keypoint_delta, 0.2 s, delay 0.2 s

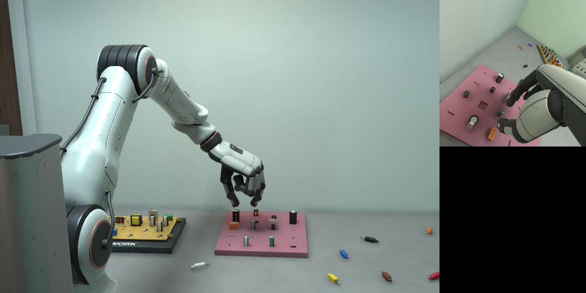R 59 491 1419, 4 99 10, 99 -3 -12, 14, tips 30 40 177, 29 92 178, 8 57 91, -14 53 83, -30 54 77. Base. Camera 593, -1 23 97, 100 3 0

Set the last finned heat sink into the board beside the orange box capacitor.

R561515483507499506498499506t500500500i500500500m500500500r499500500l501500500 B500500500
